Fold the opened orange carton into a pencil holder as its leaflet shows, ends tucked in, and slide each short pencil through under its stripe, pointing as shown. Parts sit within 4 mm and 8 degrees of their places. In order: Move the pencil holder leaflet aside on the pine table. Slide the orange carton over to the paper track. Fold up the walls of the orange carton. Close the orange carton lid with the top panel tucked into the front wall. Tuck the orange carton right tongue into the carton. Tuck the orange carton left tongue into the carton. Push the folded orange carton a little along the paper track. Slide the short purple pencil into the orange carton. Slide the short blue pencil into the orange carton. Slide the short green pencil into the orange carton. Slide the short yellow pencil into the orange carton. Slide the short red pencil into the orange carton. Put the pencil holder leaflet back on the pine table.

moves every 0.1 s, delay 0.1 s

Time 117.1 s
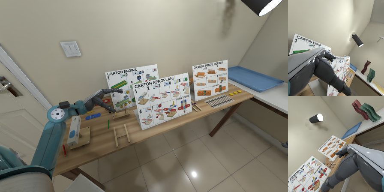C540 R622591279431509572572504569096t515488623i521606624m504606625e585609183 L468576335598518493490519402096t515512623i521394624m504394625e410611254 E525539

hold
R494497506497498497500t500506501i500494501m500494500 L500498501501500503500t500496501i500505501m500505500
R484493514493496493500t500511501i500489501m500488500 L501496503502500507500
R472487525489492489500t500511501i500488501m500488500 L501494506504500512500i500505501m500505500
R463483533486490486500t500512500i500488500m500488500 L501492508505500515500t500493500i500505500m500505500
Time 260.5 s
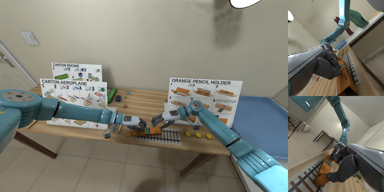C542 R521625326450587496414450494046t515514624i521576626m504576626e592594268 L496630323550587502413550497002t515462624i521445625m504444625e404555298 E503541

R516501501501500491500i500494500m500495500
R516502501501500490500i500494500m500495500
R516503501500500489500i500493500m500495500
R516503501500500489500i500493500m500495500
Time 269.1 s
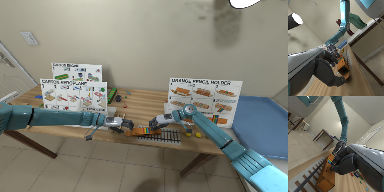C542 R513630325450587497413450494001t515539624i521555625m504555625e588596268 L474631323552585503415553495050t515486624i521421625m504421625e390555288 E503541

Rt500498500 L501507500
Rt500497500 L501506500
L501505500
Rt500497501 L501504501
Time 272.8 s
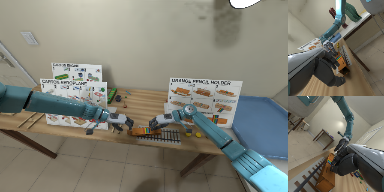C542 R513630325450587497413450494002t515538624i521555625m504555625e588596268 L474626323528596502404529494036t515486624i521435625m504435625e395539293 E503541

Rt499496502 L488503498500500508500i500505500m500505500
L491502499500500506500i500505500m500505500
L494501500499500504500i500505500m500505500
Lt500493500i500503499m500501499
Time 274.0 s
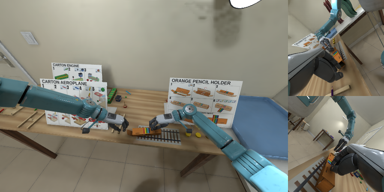C542 R513630325450587497413450494002t515538624i521555625m504555625e589596268 L468627322517598501402517494010t515470624i521444625m504445625e396533294 E503541

Lt500495500
L500501500i500501500m500501500
L500504500t501487496i499509497m500504498
R500502500 L501507501t500498500i501500500m500499500
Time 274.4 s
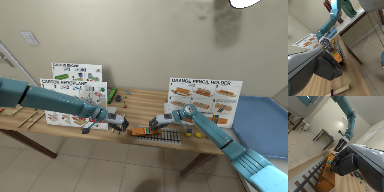C542 R513630325450587497413450494002t515538624i521555625m504555625e589596268 L468627322517598501402517494004t516464624i521445625m504445625e396533294 E503541

L502508501500501500500t500494498i500503499m500501499
L502509500t499503501i501497501m500498501
R499502499 L504509500500500501500i500498501m500499501
Rt499495502 L506508500500500503500
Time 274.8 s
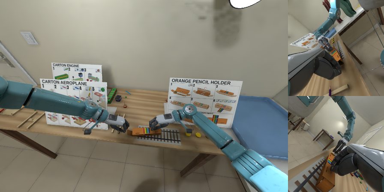C542 R513630325450587497413450494001t515538624i521555625m504555625e588596268 L469631322517598501402517495000t515460623i521446625m504446625e397536294 E503541

L508507501500500504500
L508507501
L507507501500500496500
L506505501501500489500i500499500
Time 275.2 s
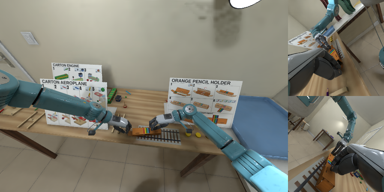C542 R513630325450587497413450494001t515538625i521555625m504555625e588596268 L472634322514599501401514495002t515462624i521445626m504445625e401536297 E503541

Rt500495501 L502503500501500485500
L501501500501500484500m500499500
L501501501501500484500
L502502501501500485500
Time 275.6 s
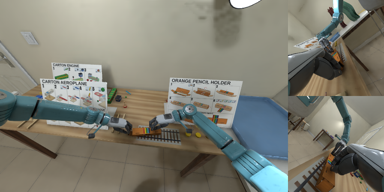C542 R513630325450587497413450494002t515538625i521555625m504555625e589596268 L474635322534594502406534495003t515462624i521445625m504445625e394548293 E503541

L502502501501500485500
L503502500501500485500
L504502500501499486500
L505500500501499487500
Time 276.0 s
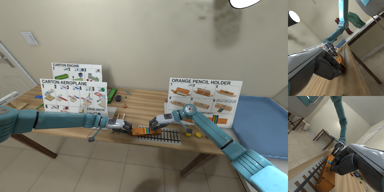C542 R513630325450587497413450494002t515538624i521555625m504555625e589596268 L476635323553585503415553496003t515462624i521445625m504444625e391560288 E503541

L505497501501500488500
L505495501501500489500m500501500
L507496501501500493500
L507497500500500496500
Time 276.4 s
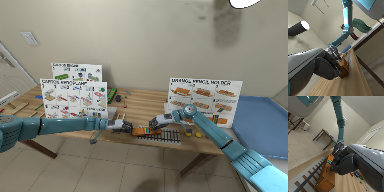C542 R513630325450587497413450494002t515538624i521555625m504555625e589596268 L478633323566575504425566496003t515462624i521445625m504444625e391567285 E503541

L507498500
L505500500m500497501
L504500500t501499500m500495502
Lt501498500m500493503
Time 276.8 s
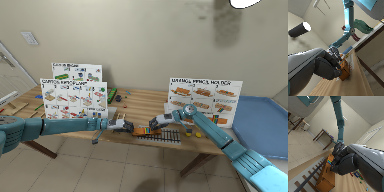C542 R514630325451587497413450494002t515538625i521555625m504555625e589596268 L480632323568573504427568496002t515463624i521445625m504449623e392568285 E503541

hold
Lm500492504
R499503500t500496500 Lt500498500m499491504
R499499500 Lm499490505
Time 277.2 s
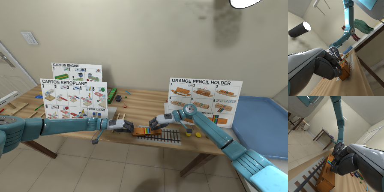C542 R514630325451587497413450495002t515538625i521555625m504555625e589596268 L480633323568574504427568496001t515462624i521445625m505448623e392568285 E503541

R499494499 L500499499m499490505
R504491500500500502500 L497499499m500500501
R511491501500501504500t500502500 L495499500m500504498
R518497501500501506500t500504500 Lt500501500m500505497
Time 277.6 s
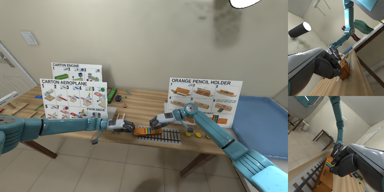C542 R515627325449586497414449494006t515534625i521555625m504555625e589596268 L480632323568573504427568496004t515461624i521445625m504440628e392568285 E503541

R523501502499500507500
R526504502499499508500
R526505502499500509500
R522507501499500508500
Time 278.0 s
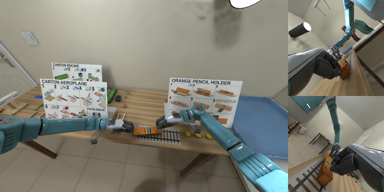C542 R524628325440580497420440495002t515538625i521555625m504555625e592596265 L479632323568573504427568496003t515462624i521445625m504444625e391568285 E503541

R515508501500500506500
R507509500500500505500
R502510500500500504500
R498509500500500503500
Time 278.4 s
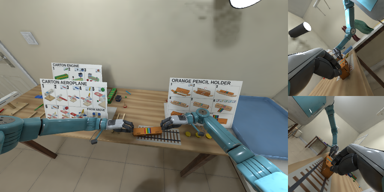C542 R529631325433574496426433496002t515538625i521555625m504555625e591598264 L479632323568573504427568496003t515462624i521445625m504444625e391568285 E503541

R495504500 L501500500
R493501499 L503500500
R493500499 L504500500
R494501499 L504501500
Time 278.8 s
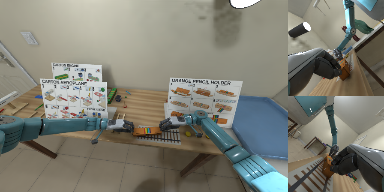C542 R527632325432573497427432495002t515538625i521555625m504555625e589599265 L480632323568573504427568496003t515462624i521445625m504444625e392568285 E503541

R495500500 L504500500
R496500500 L503500500
hold
R497501500 L500501500
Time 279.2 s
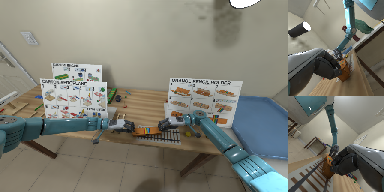C542 R526632325432573497427432496003t515537625i521555625m504555625e588599265 L481632323568573504427568496003t515462625i521445625m504444625e392568285 E503541

R494501500t500502499 L497500500
R491500499 L492500500
R487500499 L488500499t500499500
R485500499 L486501499
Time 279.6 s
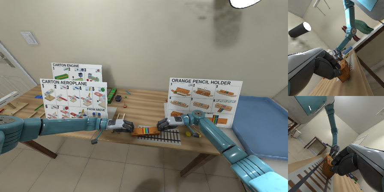C542 R523632325432573497427432495002t515538624i521555625m504555625e588599265 L479632323568573504427568496003t515462625i521445625m504444625e391568285 E503541

R484500499t500502500e496501502 L486501499
R486500499 L488501499
R490500499 L491500499t500499499
R494500499 L495500500
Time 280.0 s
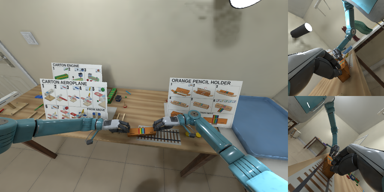C542 R517632325432573497427432496002t515538625i521555625m504555625e586600265 L473632322568574504427568496003t515462625i521445625m504444625e389567283 E503541

Rt501502499
Lt500498500
hold
hold
R503500501500500499500 L497500499
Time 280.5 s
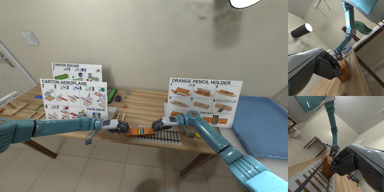C542 R516632325432573497427432495002t515538624i521555625m504555625e585600265 L472632322568573504427568496003t515462625i521445625m504444625e388567282 E503541

R507498501500500498500t500502500 L493498499500500502500
R507493500500500496500 L492493500500500505500
R506488500500500493500t500499500 L494488500500499507500t500501500
R505486500500503490500 L495486499499497510500t500501500
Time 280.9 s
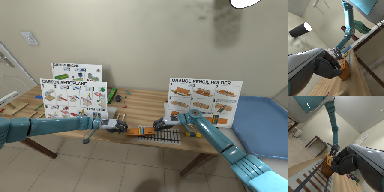C542 R519630325435576496424435496001t516540624i521555625m504555625e587599265 L470630322564576504424565496002t515461624i521445625m504444625e387564282 E503541

R506486500500507487500 L495487499499494512500
R506490499500513485500 L495489498498488515500
R506493499500518483500 L496492498498481517500
R506495498500522480500 L495494498498477520500
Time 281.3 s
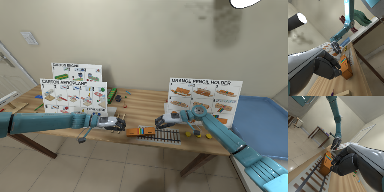C542 R522626325452587504413451507002t516538624i521555625m504555625e596596263 L467626322548587510414549484003t515462624i521445625m504444625e381555279 E503541

R506494498501525479500 L494495498497475521500
R505494499501525480500 L494495499498476520500
R505495500501522482500 L494496499498478519500e507480510
R504497501500518486500 L494498499498483515500e508491509
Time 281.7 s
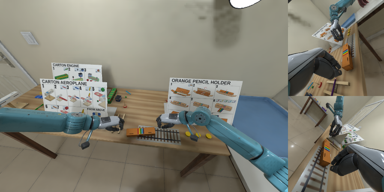C542 R525624325482597515410478537002t516538624i521555625m504555625e605590260 L464624322517597518415523453003t515462624i521445625m504444625e380543279 E503541

R503497501500513490500 L496499498499488511500e505499506
R502498501501508494500 L498499500500493507500e504503504
R501499500501504497500 L500499500500496504500
Le500504500
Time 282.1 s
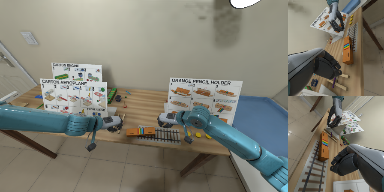C542 R527624325498598518415489551002t516538624i521555625m504555625e604591261 L462624321500598518421511440003t515462624i521444625m504444625e382542282 E503541

R501500500499500499500 L500500500
hold
R500500500500500500500
hold
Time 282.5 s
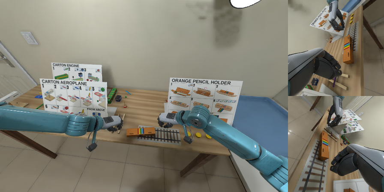C542 R527623325499599517415490552002t516538624i521555625m504555625e604591261 L462623321499598518421510439003t515462624i521444625m504444625e382542281 E503541

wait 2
Lt500501501i500497501m501501500
Lt500512502i500485503m501507494
Lt499529503i497468503m502516475
Lt500542499i495458498m502514459
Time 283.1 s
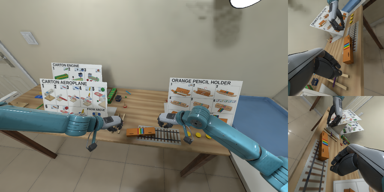C542 R527623325499598517415490552002t516538624i521555625m504555625e604591261 L462623321499598518421510439007t515464625i521440627m504446624e382542281 E503541

Lt500539496i495465495m502505459
Lt501525495i496480495m501498476
Lm500498491
Lm500498496
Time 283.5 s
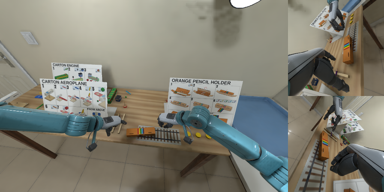C542 R527623325499598517415490552002t516538624i521555625m504555625e604591261 L462623321499598518421510439066t515508624i516397625m507458578e382542281 E503541

hold
hold
hold
Rt499496501i500505501m500499499
Rt499483503i499520503m501490488
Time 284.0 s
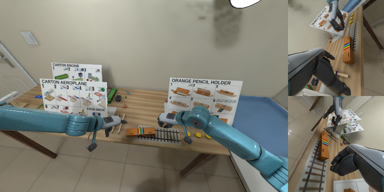C542 R527623325499598517415490552002t516538624i521555625m504555625e604591261 L462623321499598518421510439072t515512623i515395624m507456574e382542281 E503541

Rt499466503i497537502m501484469
Rt500458499i496543498m501488459
Rt501465496i495531495m501499463
hold
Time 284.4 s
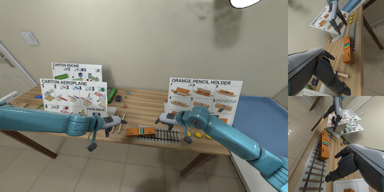C542 R527623325499598517415490552050t515502627i518596627m505539589e604591261 L462623321499598518421510439072t515512623i515395624m507456574e382542281 E503541

hold
hold
Rm500500499
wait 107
Rt500510502i500489502 L498501504499496500500t500489502i500510502
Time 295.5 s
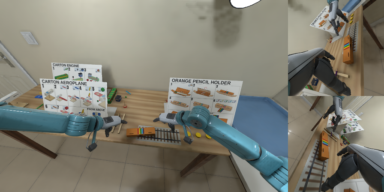C542 R527623325499598517415490552071t515488623i515605624m506543574e604591261 L462623321499598518421510439072t515512623i515395624m507456574e382542281 E503541

Rt500515501i500483500 L497502509498491500500t500484501i500516500
Rt500515499i500484497 L495503514497486499500t500484497i500515497
Rt500511495i500488490 L494503517497482499500t500488492i500511491
Rt500509489i501489484 L493504520497479499500t500488484i500511484
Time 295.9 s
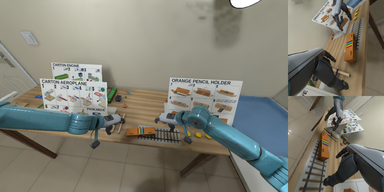C542 R527623325499598517415490552049t516502624i515589624m506543574e604591261 L461624324497599515429509430049t515498624i515410624m507456574e383544282 E503541

Rt500511484i501490486 L492505522497477499500t500490486i501511486
Rt500510487i501490492 L492505523496476499500t501489490i502510491
Rt501512492i501490498 L492504522496476499500t501488496i501510498
Rt501510497i501488500 L492504520497478499500i501511500
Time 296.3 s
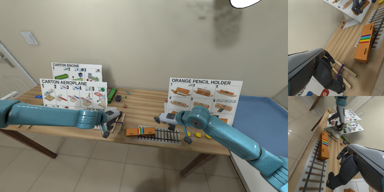C542 R527623325499598517415490552029t516515609i517575608m506543574e604591261 L457626333495600509455506411029t516484608i516424608m507456574e386547286 E503541

Rt501510499i500495500 L493504518497481500500t501490499i501510500
Rt501508500i501495500 L495503514498486500500i501505500
Rt501506500 L497501510499490500500t501495500i501503500e508499507
Rt500502500i500499500 L497501506499494500500t500502500i500501500
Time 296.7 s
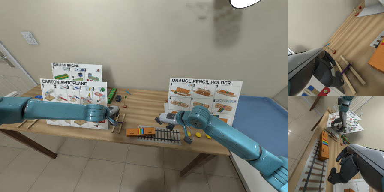C542 R527623325499598517415490552013t517527607i517566608m506543574e604591261 L455628340494600502481501402011t517472606i518436608m507456574e391549290 E503541

Rt500499498i501495498m500500499 L499500504499497500500t500501499i501506498m500500499
Rt500498500i500499500m500501500 Lt500502500i500501500m499500500
Rt500500499i500498499 L500500500500499500500t500499500i500501500
Rt501507498i501494498m500500498 Lt500493498i500504498m500500498
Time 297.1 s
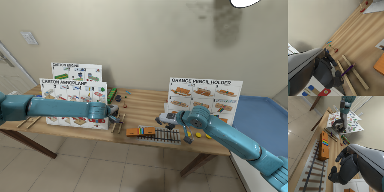C542 R527623325499598517415490552009t517528606i518562607m506543574e604591261 L454628342494600501487500401009t517472606i518439607m506456574e392548291 E503541

Rt500502500i499501500m500500501 Lt500497500i499498500m500500501
Rt500502500i500499500m500499500
Rt500499502i499504502m500500502
Rt500499501
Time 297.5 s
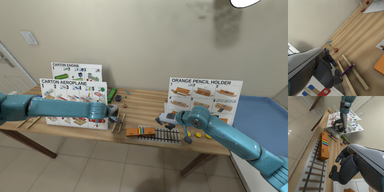C542 R527623325499598517415490552005t518532606i518561607m506543574e604591261 L454628342494600501488500401006t517468606i518438607m506456574e392548291 E503541

L499506501
L497515501
L496522501
L496522501
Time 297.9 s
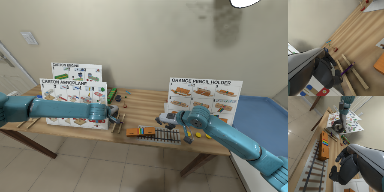C542 R527623325499598517415490552007t518531607i518563608m506544575e604591261 L453630342494600501488500401007t517469606i518437608m506456575e392550291 E503541

L497520501
L499518501
L500514500
hold
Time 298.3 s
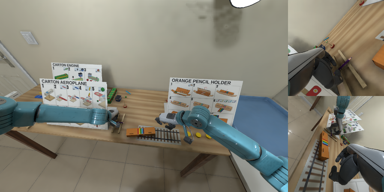C542 R527623325499598517415490552007t518531607i518563608m506544575e604591261 L452639342494600501488500401007t517469606i518437608m506456575e394555291 E503541

hold
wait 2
Lt500498500i500502500
Lt500496500i500505500
hold
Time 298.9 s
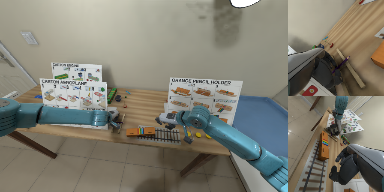C542 R527623325499598517415490552007t518531607i518563608m506544575e604591261 L452641342494600501488500401006t517468606i518437608m506456575e394556291 E503541

Lt500497500i501505500
Lt500498500i501505500
Li501505500
Lt500498500i500505500
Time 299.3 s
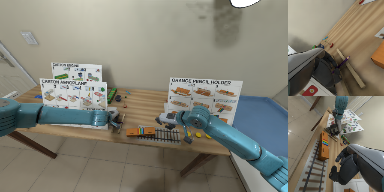C542 R527623325499598517415490552007t518531607i518563608m506544575e604591261 L452641342494600501488500401000t518464606i519443608m506456575e394556291 E503541

Lt500498500i500505500
Lt500502500i500501500
Lt501499498i501502498m500500499
Lt501497497i501504497m500500497
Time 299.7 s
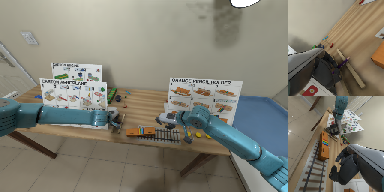C542 R527623325499598517415490552007t518531607i518563608m506544575e604591261 L452641342494600501488500401000t517464607i519446609m506456574e394556291 E503541

Lt501495497i501504497
Lm500500497
Lt500494498i501505498m500500497
Lm500500497
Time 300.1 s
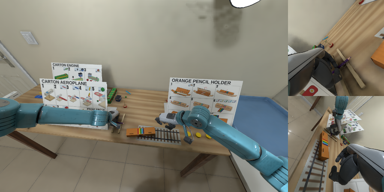C542 R527623325499598517415490552007t518531607i518563608m506544575e604591261 L452641342494600501488500401000t518464606i520447607m506456571e394556291 E503541

L500498500i500505497m500500497e501496501
L500495500e500494501
L501490500i501506496m500500497e499493500
L502486500e498492500
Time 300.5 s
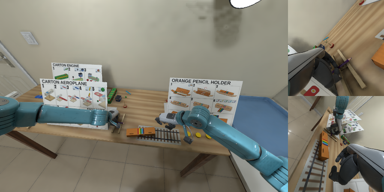C542 R527623325499598517415490552007t518531607i518563608m506544575e604591261 L452640342495600501488500401000t517463606i519446608m506456568e394555291 E503541

L503479500m500500497e497488500
L503475499e497486500
L504475499m500499497
L504480500
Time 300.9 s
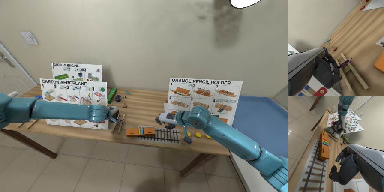C542 R527623325499598517415490552007t518531607i518563608m506544575e604591261 L454631342494600501488500401000t518463606i520447608m506456565e393550291 E503541

L502488500
L501494500
L500498500
hold
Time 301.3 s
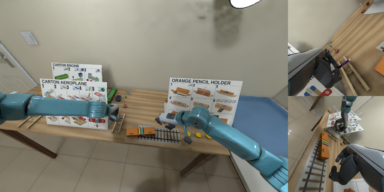C542 R527624325499598517415490552007t518531607i518563608m506544575e604591261 L454626342494600501488500401000t518463606i520447608m506455563e392547291 E503541

hold
hold
L507497501500507499500
L515494502500514498500
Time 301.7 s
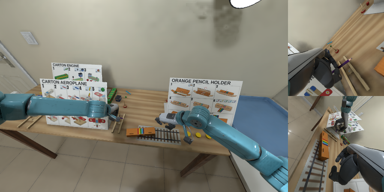C542 R527623325499598517415490552007t518531607i518563608m506544575e604591261 L455626342495600501487500401000t518463606i520447608m506455563e392547291 E503541

L524492503499522497500
L531493504498528497500e510487508
L536496504498534496500e516484512
L538498505497536496500
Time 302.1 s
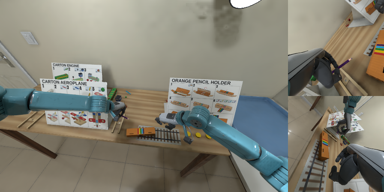C542 R527623325499598517415490552007t518531607i518563608m506544575e604591261 L466623343498600500454499411000t518463606i520447608m506455563e394544293 E503541

L533499505497532496500
L528498506498526497500e524493513
L526499505498523498500e517512509
L527503504497526498500e515533507
